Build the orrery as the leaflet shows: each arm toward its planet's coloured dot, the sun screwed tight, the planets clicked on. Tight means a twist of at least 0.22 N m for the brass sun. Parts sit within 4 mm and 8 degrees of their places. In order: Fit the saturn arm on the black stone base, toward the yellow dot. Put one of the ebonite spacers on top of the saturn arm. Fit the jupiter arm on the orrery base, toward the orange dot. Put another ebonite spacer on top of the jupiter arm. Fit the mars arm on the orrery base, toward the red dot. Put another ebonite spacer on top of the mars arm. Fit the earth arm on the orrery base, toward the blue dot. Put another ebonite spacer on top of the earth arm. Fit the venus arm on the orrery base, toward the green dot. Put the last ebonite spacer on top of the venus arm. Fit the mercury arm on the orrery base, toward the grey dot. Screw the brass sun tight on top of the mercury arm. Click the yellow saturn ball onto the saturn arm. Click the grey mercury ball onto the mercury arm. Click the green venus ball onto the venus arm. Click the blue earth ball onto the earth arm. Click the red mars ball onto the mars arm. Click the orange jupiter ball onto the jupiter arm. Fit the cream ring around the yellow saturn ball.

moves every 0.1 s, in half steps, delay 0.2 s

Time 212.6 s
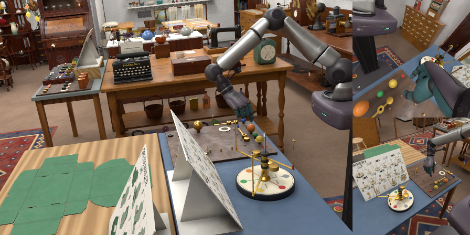C521 R563651613524596516558500418022t515521625i515573625m507543574r490540566l478539559e601556650

R502592586500454500500
R503578566500466500500
R501558542500478500500
hold
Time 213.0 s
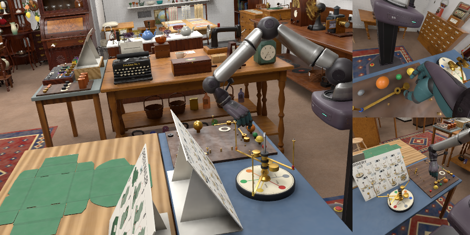C521 R563666627519596521577500436022t515521625i515573625m507543574r490540566l478539559e596565653

R501516508
R502506502
hold
hold
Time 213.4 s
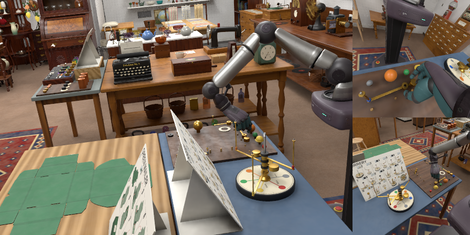C521 R562670630517596522579500439022t515521625i515573625m507543574r490540566l478539559e595568653

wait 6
R502502498
hold
hold
R504516502500492500500t500504499i500497500
R508532505498486502500t501508498i501493499m500500498r500501498l501500498
R511544507498482502500t500503500i500498500m500501500r500501500l501500500
